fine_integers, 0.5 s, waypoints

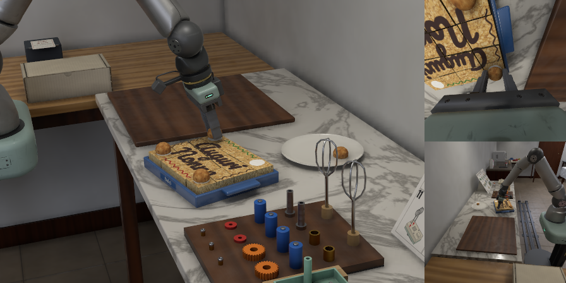R 526 -175 861, 24 2 -97, -4 100 1, 33. Base. Camera 112 -1574 1441, 26 89 -38, 95 -30 -5
52596,-17505,86069,-584,28997,190,3287,0,0,0

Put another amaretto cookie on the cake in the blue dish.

52621,-17481,85854,-576,28988,187,4287,1,-8,0
